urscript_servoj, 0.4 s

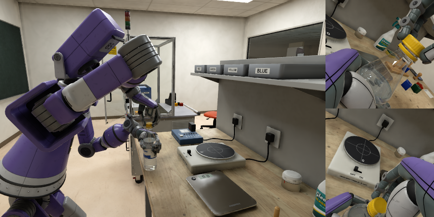R joints 147 23 -99 134 -96 93 -55, 372 -24 217, 1 1 -100, 96 -28 1, 21, tips 7 28 123, 25 62 125, 4 66 125, -11 43 55. L joints 20 13 -15 131 62 -60 42, 363 -54 116, -22 -94 -26, -97 23 0, 25, tips 16 -29 122, 21 -69 123, 4 -67 124, -12 -75 121. Torso joints 456. Camera 246 -822 459, 22 95 -21, 97 -23 0
servoj([2.5571, 0.3994, -1.7288, 2.3311, -1.6717, 1.6310, -0.9628]) # right
rq_move(200) # right
set_thumb([0.007, 0.028, 0.123]) # right
set_index([0.025, 0.062, 0.125]) # right
set_middle([0.004, 0.066, 0.125]) # right
set_ring([-0.011, 0.043, 0.055]) # right
servoj([0.3570, 0.2320, -0.2692, 2.2828, 1.0839, -1.0449, 0.7350]) # left
rq_move(190) # left
set_thumb([0.016, -0.029, 0.122]) # left
set_index([0.021, -0.069, 0.123]) # left
set_middle([0.004, -0.067, 0.124]) # left
set_ring([-0.012, -0.075, 0.121]) # left
set_torso([0.456])

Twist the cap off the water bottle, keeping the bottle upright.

servoj([2.5571, 0.3981, -1.7274, 2.3324, -1.6734, 1.6316, -0.9614]) # right
rq_move(239) # right
set_thumb([0.018, 0.066, 0.106]) # right
set_index([0.021, 0.044, 0.118]) # right
set_middle([0.005, 0.045, 0.116]) # right
set_ring([-0.010, 0.043, 0.055]) # right
servoj([0.3504, 0.2362, -0.2621, 2.2737, 1.0945, -1.0394, 0.7221]) # left
rq_move(229) # left
set_thumb([0.014, -0.057, 0.111]) # left
set_index([0.020, -0.050, 0.118]) # left
set_middle([0.004, -0.056, 0.120]) # left
set_ring([-0.012, -0.069, 0.120]) # left
